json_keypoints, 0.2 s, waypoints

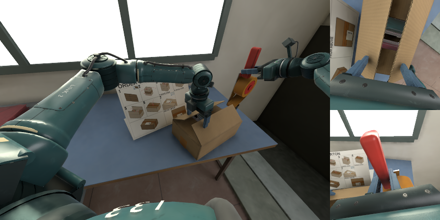R 756 -104 323, 58 73 -37, 81 -57 13, 22. L 525 53 162, 12 -9 -99, -57 -82 0, 90. Base. Head 23 39. Camera 109 33 526, 72 30 -63, 39 -92 0
{"right": {"points": [686.9, -191.8, 367.0, 739.4, -92.4, 320.1, 773.2, -116.4, 325.7]}, "left": {"points": [510.3, 63.1, 281.0, 493.6, 7.5, 162.5, 555.8, 97.8, 162.1]}, "base": [0.0, 0.0, 0.000], "head": [0.398, 0.679]}

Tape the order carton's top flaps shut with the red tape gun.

{"right": {"points": [686.5, -191.3, 367.0, 748.1, -98.3, 321.9, 764.3, -109.7, 324.7]}, "left": {"points": [509.7, 64.0, 255.9, 493.0, 8.3, 137.4, 555.2, 98.8, 137.0]}, "base": [-0.3, 0.5, -0.001], "head": [0.395, 0.679]}
